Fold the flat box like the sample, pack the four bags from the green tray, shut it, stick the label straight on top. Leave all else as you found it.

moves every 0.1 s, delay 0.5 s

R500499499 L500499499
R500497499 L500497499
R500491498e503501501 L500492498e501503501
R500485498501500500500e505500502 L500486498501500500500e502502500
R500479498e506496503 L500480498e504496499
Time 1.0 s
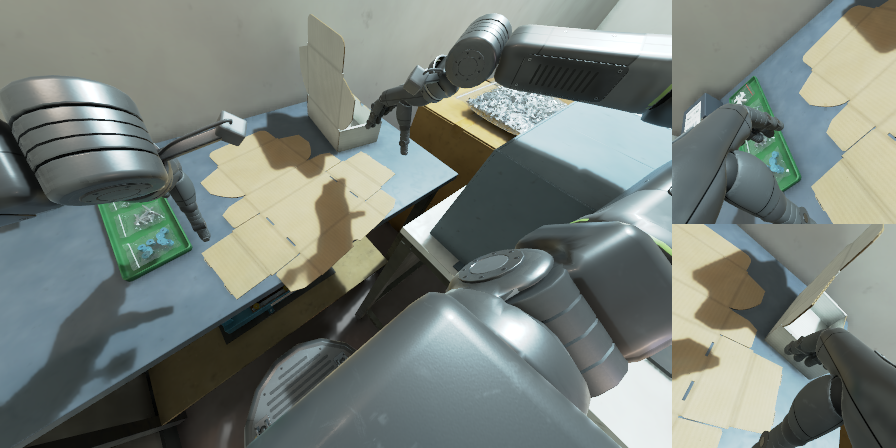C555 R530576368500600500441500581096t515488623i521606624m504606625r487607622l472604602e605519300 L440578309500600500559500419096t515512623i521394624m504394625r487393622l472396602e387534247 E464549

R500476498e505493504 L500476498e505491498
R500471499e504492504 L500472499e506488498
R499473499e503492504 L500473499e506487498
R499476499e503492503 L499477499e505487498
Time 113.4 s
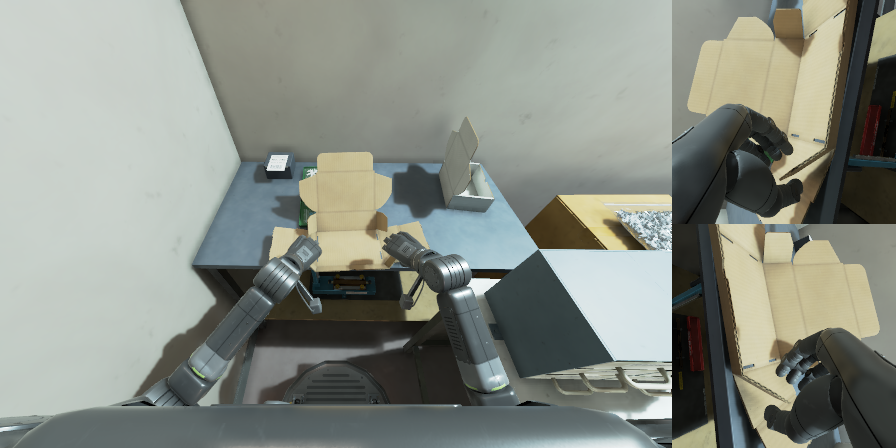C550 R541647344523588542428486568032t515524624i521571625m504570625r487569622l473573609e568631238 L471647341473588540434514426027t515474624i521433625m504431625r488432622l473430609e417629249 E500550

Rt500501501i500497501r500494500l500495500 Lt500498501i500504501m500504501r500506500l500505500
Rt499499502i500498501m500496501r500494500l500494500 Lt500497500m500505500r500506500l500505500
Ri500496500m500495500r500494500l500494500 Lt500495500i500505500m500506500
Rt500504500i500494500m500495500r500494500l500494500 L500499500t500495500i500507500m500506500r500506500l500505500
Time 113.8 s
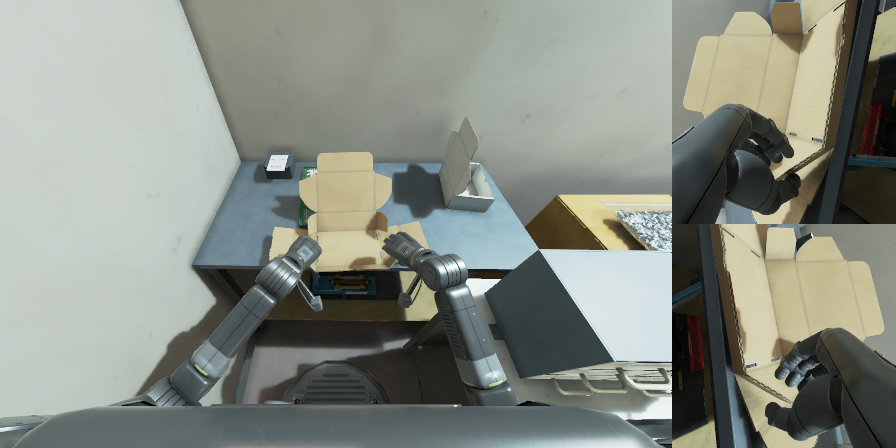C550 R541648344523588542428486568022t515530624i521567625m504567625r487567622l473569610e568631238 L471648341473588540435514425021t515470624i521435625m504433625r488433622l473431609e417629249 E500550

Rt500505500i500495500m500495500r500494500l500494500 Lt500496500i500507500m500505500r500506500l500505500
Rt500505500i500495500m500495500r500494500l500494500 Lt500495500i500507500m500506500r500506500l500505500
Rt500505500i500494500m500495500l500495499 Lt500495500i500507499m500506500r500505500l500505500
Rt500506500i500495500m500495500 Lt500495500m500506500l500505500
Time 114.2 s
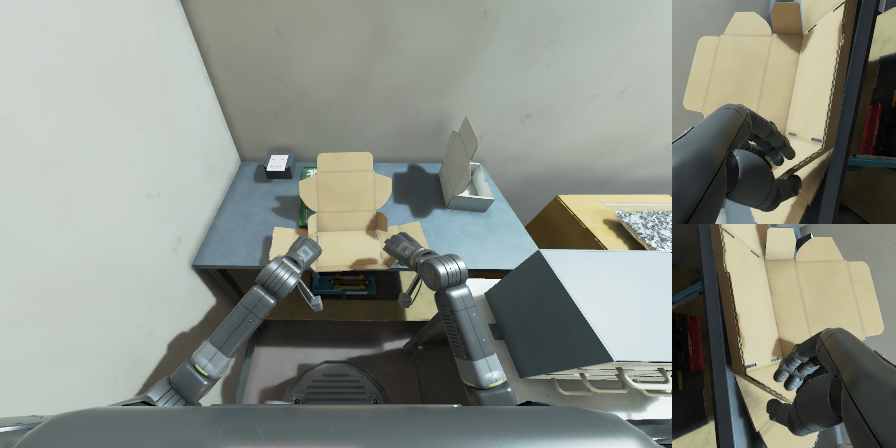C550 R541648344523588542428486568015t515532625i521563625m504561626r487559622l473561610e568631238 L471648341473588540435514425014t515467624i521439626m504438625r488441622l473438609e417629249 E500550

Rt500501500i500494500m500498500 Lt500494498i499505498m500502499r500505499l500506500
Rt501510496i500496498m500497498r500497499l500498500 Lt502482493i499511496m500503497l500505500
Rt502522491i499491496m500495497 Lt504471486i498516493m500506495
Rt504532485i499487493m500492496 Lt504470485i498518492m500508496r500501500
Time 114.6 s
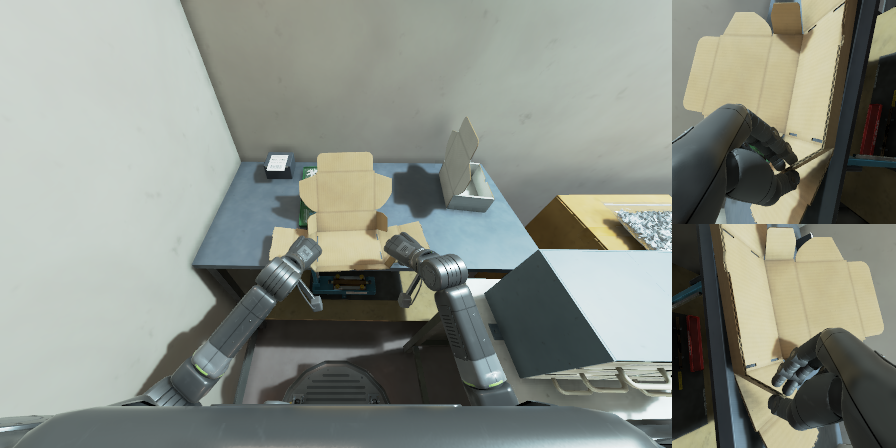C550 R541648344523588542428486568004t515536625i521557626m504555626r487552622l473554609e568631238 L471648341473588540435514425003t515463625i521446626m504445626r488447622l473444609e417629249 E500550

Ri499486493m501491495r501495498 Lt504471486i499519492m501509496r500502500l500501500
Ri499485493m501490495l500499500
Rr502495498
Ri496486494
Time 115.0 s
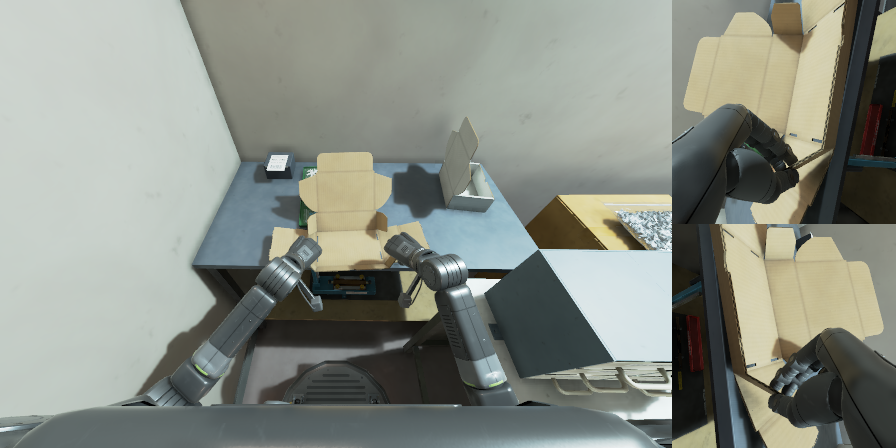C550 R541648344523588542428486568000t515538624i521553625m504554625r487550622l473552609e568631238 L471648341473588540435514426000t515461624i520447626m504446625r487451622l472450609e417629249 E500550

Rt503530485r500499500
hold
hold
R497499504498494496500 L503499503497507504500
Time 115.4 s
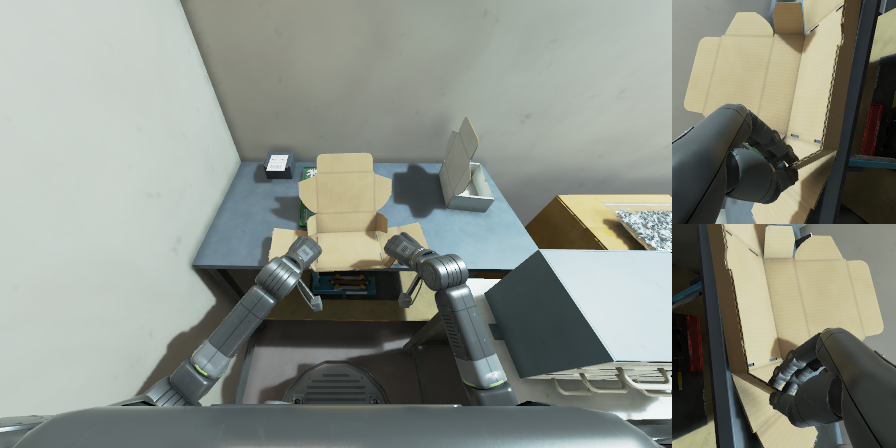C550 R541648344523588543428486568000t516539624i527551624m504553625r488547621l473551609e568631238 L471648341473588540435514426000t515460624i522448626m505446625r487452622l472451609e417629249 E500550

R493498507495487493500i496485492 L506499507495514507500
R491498508494483491500 L507498510493517508500
R492498508494483491500 L507498509493517508500
R492499507494483492500 L507499508493517507500
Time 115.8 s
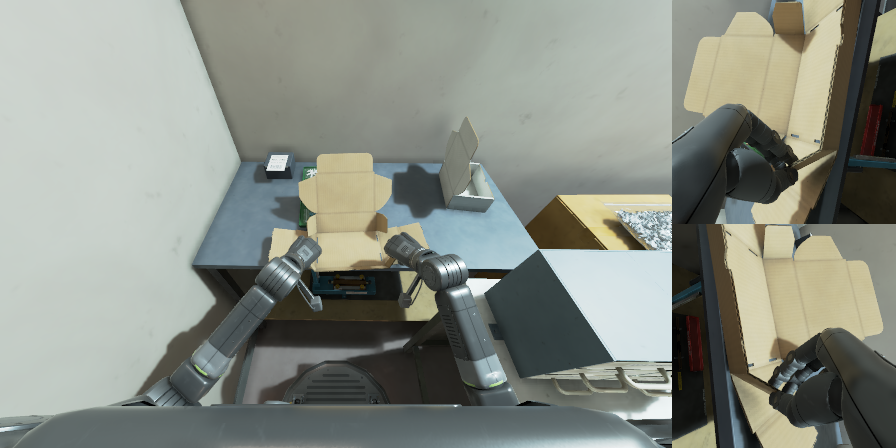C550 R541648344523588543428486568000t516540624i524552625m504554626r487547621l473550609e568631238 L471648341473588540435514426000t515460624i522448626m505446625r487452622l472451609e417629249 E500550

R492499507494483493500e508491528 L507498508494517506500
R492499506493483496500i492485493m500489494e506491527 L507499507494517504500
R492499506493482498500 L507499507493518501500
R492500506492482499500 L507500506492518500500e499489521
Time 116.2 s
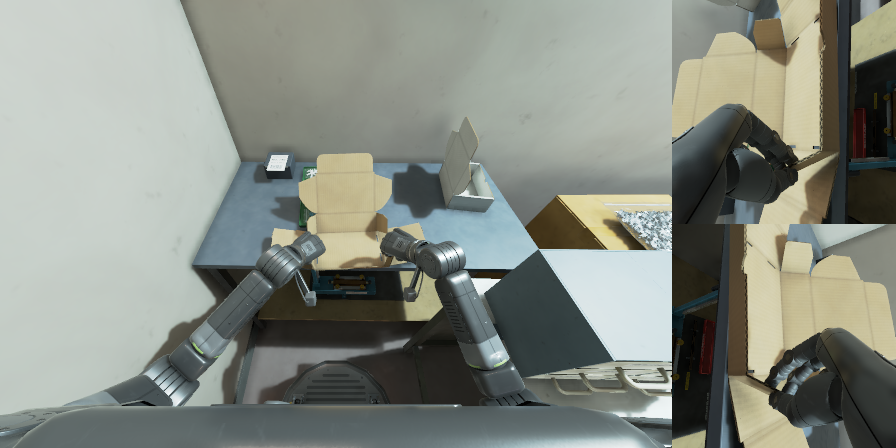C550 R538647347524588541414499552000t516539624i528550624m504553625r487547621l473550609e575628249 L473647344473588539419501441000t515460624i522448626m505446625r487452622l472451609e413625261 E500550

R491500505492482500500t505530485i496486493 L508500506492518500500
R491500505492482500500 L509500505492518500500
R491501505492483500500 L508500505492517499500t506471486i498516492
R491501504492483500500i502489495m503489494 L508500504492517498500
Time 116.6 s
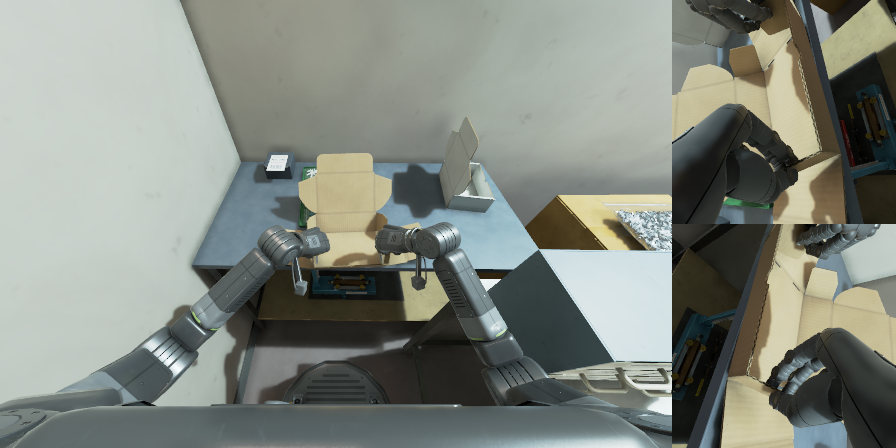C550 R535647350520590539404509528000t515539624i523551625m503554625r487547621l473550609e578624261 L477647347477590537407491464000t515460624i522449626m505446625r487452622l472451609e411620272 E500550

R491501502492482502500 L507500503492518497500
R491502500492483503500 L507500501492517497500
R491502499491483503500i500487494 L508500500492517496500
R492503498491483503500 L509501500491517496500
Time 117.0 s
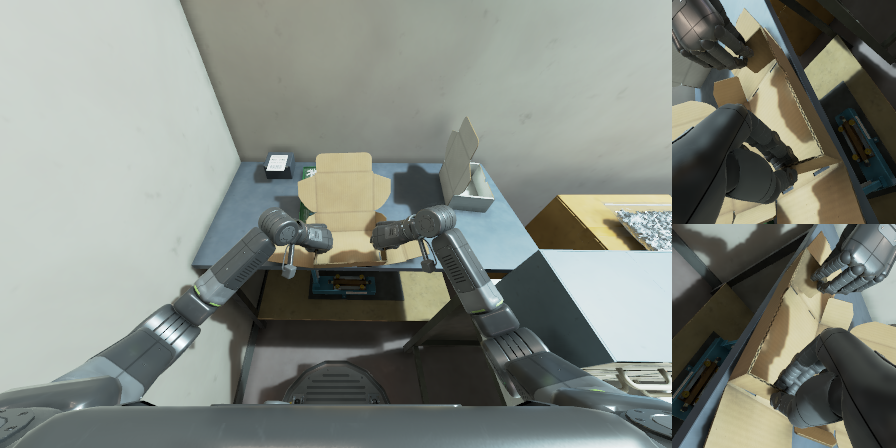C550 R531647351511594532401511501000t514539624i517551624m502553625r487547621l473550609e579619272 L480648349486594531401488491000t514460624i521450626m505445626r487452622l472451609e412615280 E500550

R493503498492484503500 L508501499492517496500
R493502497493484503500 L507500498493516496500t509471486i501515493m500512494
R494502496493485504500 L507500496494515495500
R495502495494486504500 L507500495494514495500
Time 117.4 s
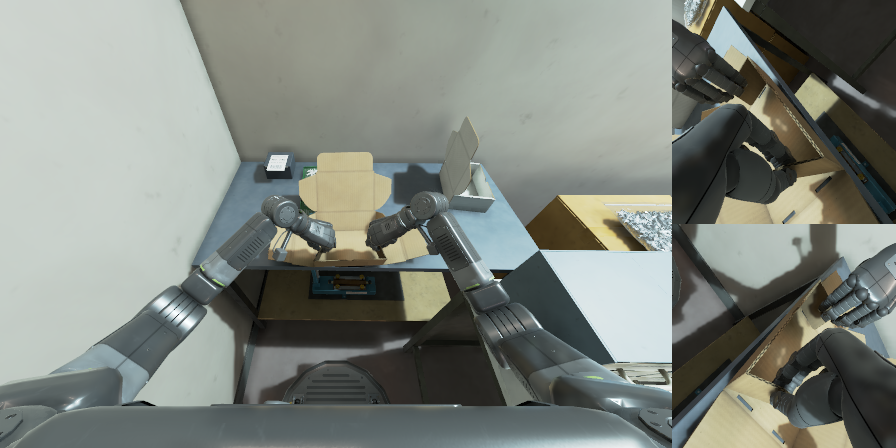C550 R528648352501598522404507475000t515540624i521551625m505554626r487547621l473550609e577614281 L483649350496597522402493517000t513460624i519450625m505444626r487452622l472451609e415611287 E500550

R495501495494487504500t506528486m499485492 L506500495495513496500
R496501496496491502500 L505499496497509497500
hold
hold
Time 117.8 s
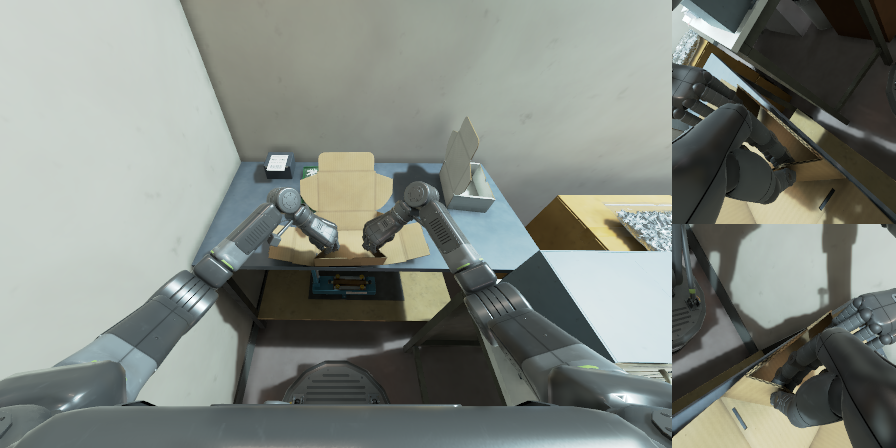C550 R525649350492599511412499452000t515541624i522551625m506556626r488546621l473550609e572609289 L486649349506599511409501540000t512460624i517450625m504444626r487453622l472451609e420607293 E500550

Ri498489495m504484491
hold
hold
hold
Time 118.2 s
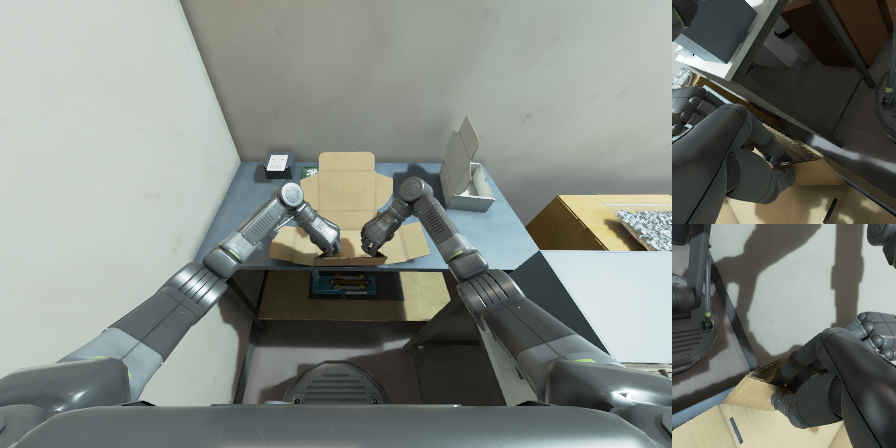C550 R524649349488599504420493441000t513540624i521550624m501556626r488546621l473550609e570607292 L487650347511599505415507552000t512460624i517450625m504444626r487453622l472451609e423605296 E500550

hold
Rt508529486i501490495
R497501500501502500500 L502499500500498500500
R499501503501508498500 L500499502500493502500
R501500505501514497500 L498499505501487504500
R502500506502517496500 L496499506501483504500t511471486m501513493
